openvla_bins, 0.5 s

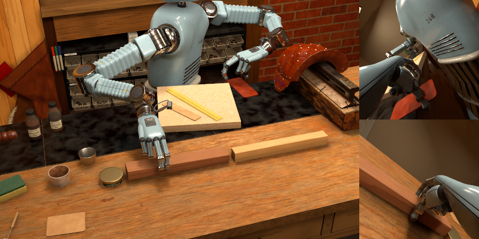R -61 139 1585, 8 93 35, 23 33 -92, 51, tips 16 56 128, 26 123 127, 7 124 128, -10 65 57, -22 62 51. L 245 -190 2095, -18 88 45, 89 -5 45, 92, tips 16 -35 127, 26 -143 128, 7 -143 127, -9 -63 72, -20 -61 63. Camera 1927, -3 -84 -54

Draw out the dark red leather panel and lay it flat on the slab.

128 128 128 128 128 128 85 128 128 128 128 128 128 128 128 128 128 128 128 128 128 128 130 144 139 128 128 128 217 128 128 128 128 128 128 128 128 128 128 128 128 128 128 128
